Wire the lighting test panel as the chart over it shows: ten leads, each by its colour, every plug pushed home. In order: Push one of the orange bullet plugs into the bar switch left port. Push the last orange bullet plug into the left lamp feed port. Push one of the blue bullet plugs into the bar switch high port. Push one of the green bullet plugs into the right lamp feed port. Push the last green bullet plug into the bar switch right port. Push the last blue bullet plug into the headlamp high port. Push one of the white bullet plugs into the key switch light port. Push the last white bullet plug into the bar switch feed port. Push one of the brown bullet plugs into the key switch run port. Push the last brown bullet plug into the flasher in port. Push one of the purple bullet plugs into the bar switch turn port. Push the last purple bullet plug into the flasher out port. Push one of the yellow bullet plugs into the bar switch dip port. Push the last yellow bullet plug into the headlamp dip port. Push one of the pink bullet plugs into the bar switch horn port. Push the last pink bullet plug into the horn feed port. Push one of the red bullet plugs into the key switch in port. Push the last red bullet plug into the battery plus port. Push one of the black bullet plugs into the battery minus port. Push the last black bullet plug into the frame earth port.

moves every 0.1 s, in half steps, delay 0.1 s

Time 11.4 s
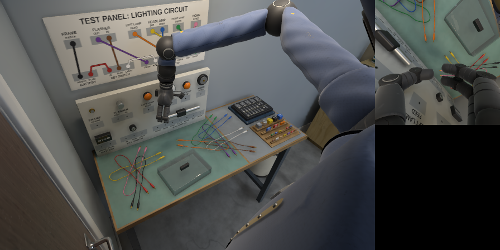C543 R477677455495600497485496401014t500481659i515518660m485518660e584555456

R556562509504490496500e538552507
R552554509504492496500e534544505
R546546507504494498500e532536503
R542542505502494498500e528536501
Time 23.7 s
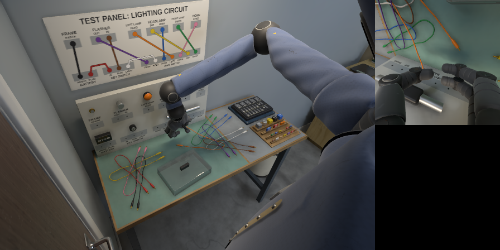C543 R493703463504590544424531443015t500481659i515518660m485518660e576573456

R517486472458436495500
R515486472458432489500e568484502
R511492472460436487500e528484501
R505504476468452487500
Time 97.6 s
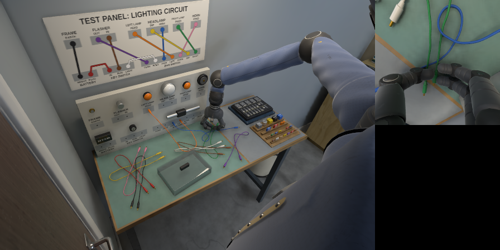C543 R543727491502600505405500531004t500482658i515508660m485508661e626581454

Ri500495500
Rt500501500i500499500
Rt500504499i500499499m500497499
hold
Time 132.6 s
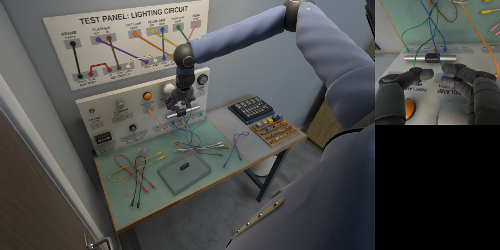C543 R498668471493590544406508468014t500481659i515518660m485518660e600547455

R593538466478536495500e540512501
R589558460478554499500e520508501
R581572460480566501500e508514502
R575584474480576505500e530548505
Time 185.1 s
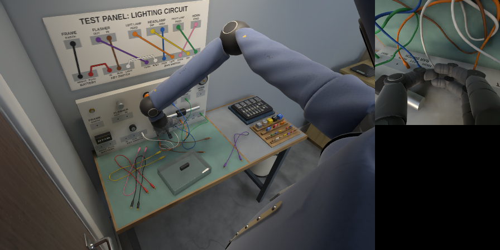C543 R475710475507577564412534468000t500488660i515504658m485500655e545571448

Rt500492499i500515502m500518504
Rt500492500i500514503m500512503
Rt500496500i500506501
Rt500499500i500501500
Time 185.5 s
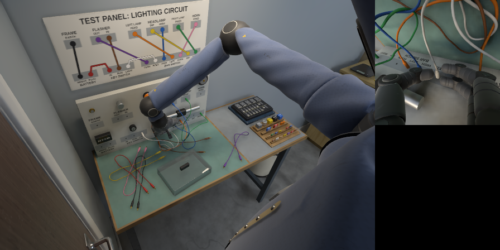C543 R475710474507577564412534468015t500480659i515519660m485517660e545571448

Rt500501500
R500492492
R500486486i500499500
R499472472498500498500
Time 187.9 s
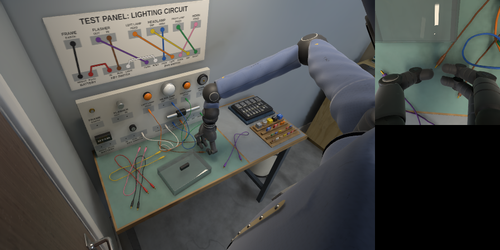C543 R530722444500600500447500585014t500481659i515518660m485518660e623583455

hold
hold
hold
hold
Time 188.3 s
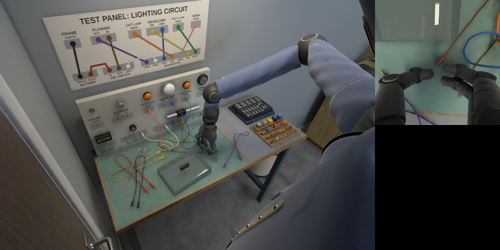C543 R530722444500600500447500585014t500481659i515518660m485518660e624583455

R498498498
R496496498
R498496498
hold
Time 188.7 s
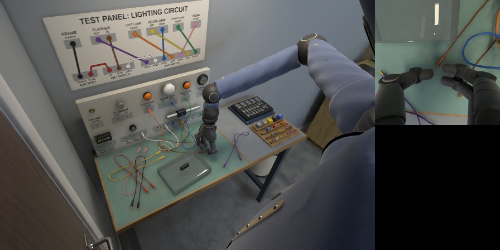C543 R529722444500600500447500585014t500481659i515518660m485518660e623583455

hold
hold
R502508496
R504518494
R504520496
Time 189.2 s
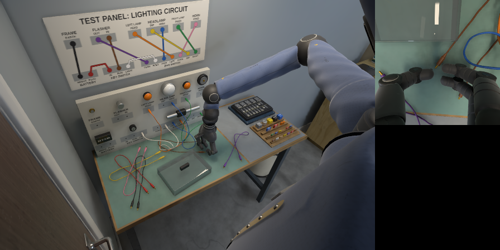C543 R530724444500600500447500585014t500481659i515518660m485518660e623584455

R500516500
R496508504
R490500508
R486498510
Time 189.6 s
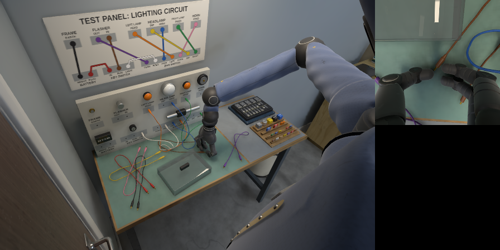C543 R529727445500600500447500585014t500481658i515518660m485518660e622586455

R484496508e486500502
R482494500e484498502
R482492492e484500502
R484484486e488496502
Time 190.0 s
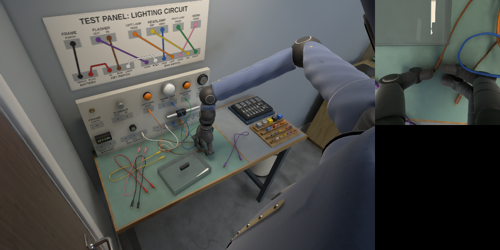C543 R526727446500600500447500585014t500481659i515518660m485518660e619586455

R486478484e492494502
R482478484e488494502
R480486483e484500502
R486492488e490500502
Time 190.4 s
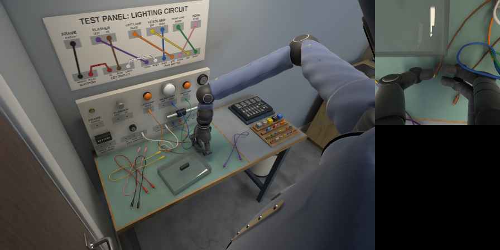C543 R522723443500600500447500585014t500481659i515518660m485518660e616584456

R494498494
hold
hold
hold
hold
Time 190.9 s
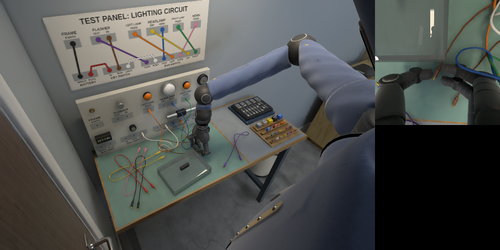C543 R521723443500600500447500585014t500481659i515518660m485518660e614584456

R496500498494516496500
R494504498488530494500
R496512498490522496500
R498516498
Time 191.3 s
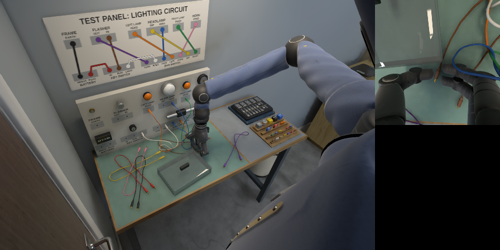C543 R520725443503600495459506591014t500481659i515518660m485518660e613586456

R498514498
R500510498
R500506496
Rt500504500i500497501m500497501
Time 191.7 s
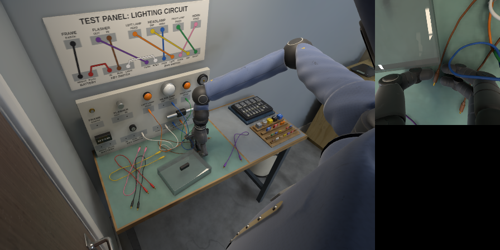C543 R520727443502600494460506591014t500481659i515517659m485517659e612588456

Rt500505500i500496501m500496501
Ri500496501
Rt500504500i500496501m500496501
R502504494t500504500i500496501m500496501
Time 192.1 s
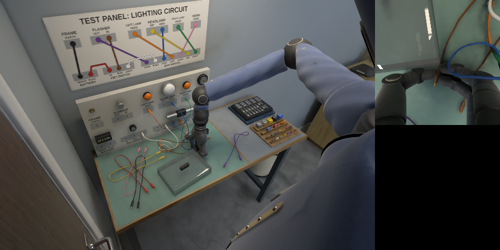C543 R520727443502600494460506591005t500485659i515513659m485513659e612588456

Rt500499500i500496501
Ri500496501m500502501
Ri500495500
hold
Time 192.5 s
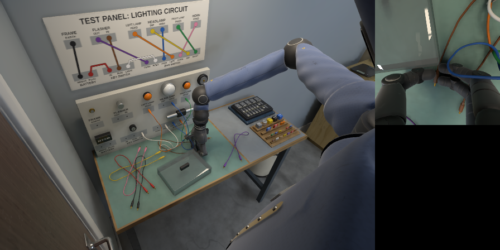C543 R520727443502600494460506591004t500485659i515510660m485512659e612588456

Ri500495500
hold
Ri500496500
Ri500495500
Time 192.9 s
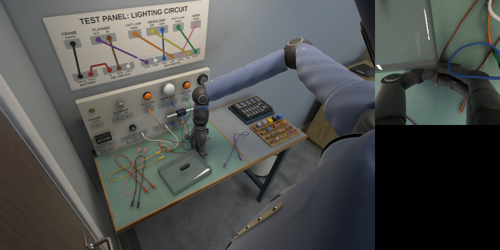C543 R520727443502600494460506592003t500484659i515507660m485512659e612588456

hold
Rt500510495i500494497m500494498
R502504494500498498500t500519488i500487491m500487493
Rt500522485i500484489m500483491
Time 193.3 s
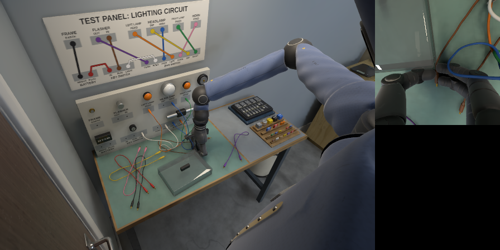C543 R520727443502600494460506591000t500486658i515506660m485512659e612588456

Rt500518488i500485490m500485492
Rt500518488
Rm500484492
Rt500519487i500484490
hold
Rm500483491
hold
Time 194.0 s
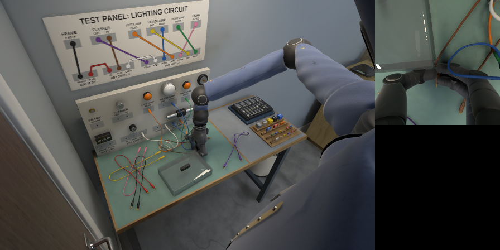C543 R520728443503600494460507591000t500488657i515506659m485512659e611588456

R502498494t500520486i500483489m500482490
R504490494
R504468494500498500500t500521485i500482488m500481490e506482500
R506442492500492498500t500519487i500484490m500483491e506464502
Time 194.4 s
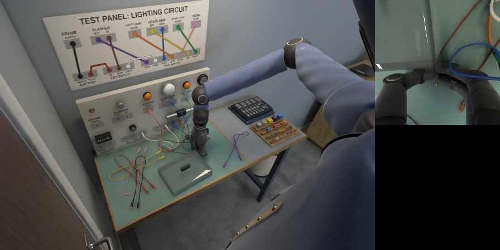C543 R520726443503600494459507591000t500488658i515505660m485512659e612588456

R514420484498480494500t500517489i500485491m500485492e504456502
R517410474498468488500t500518487i500484490m500484491e492450504
R495412468498456486500t500521485i500482488m500482490e452444507
R467426463498450482500t500523483i500480486m500480488e408450506
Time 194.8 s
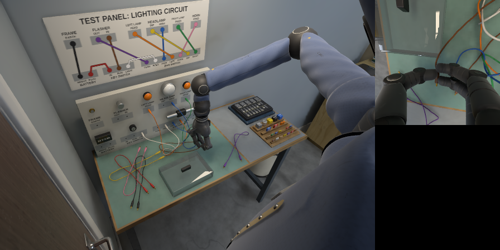C543 R523707438510599494440511579000t500488658i515505660m485512659e609575457

R431436464500450482500t500524482m500479488
R411454464502452482500i500479485m500478487
R401468471504452482500i500480486m500479487
R399480475504454484500t500522484i500482487m500480488e337480474
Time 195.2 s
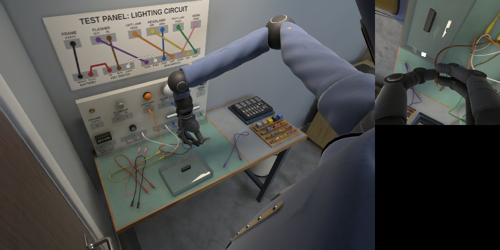C543 R508697432522597500419519555000t500489658i515505660m485512660e587568457

R399488479506456486500t500521485i500482488m500481489e345482466
R399494481508456486500t500523482i500480486m500479487e351490458
R398500483510454488500t500524481i500479485m500478487e357490450
R398500485512452488500e362484442
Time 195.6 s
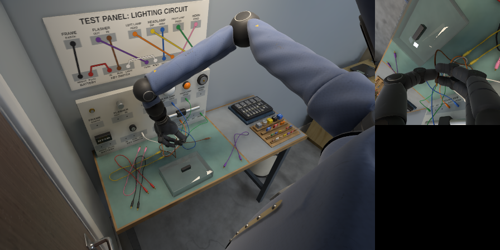C543 R482696429531594515406528522000t500489659i515505660m485511660e544563447

R402498489512450488500e368480433
R406500496516446490500
R410502502518440492500e396486433
R416506508520438493500e410478434
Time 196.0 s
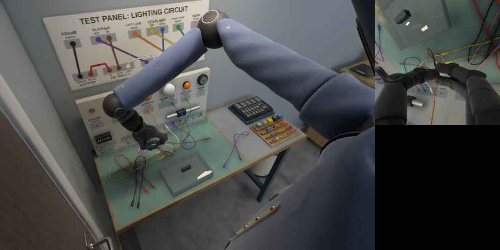C543 R463696429530589534407535490000t500489659i515504660m485511660e523560436

R420508518520442495500e429486444
R429518534516454498500e457504465
R439530548510468500500
R453542555506484502500
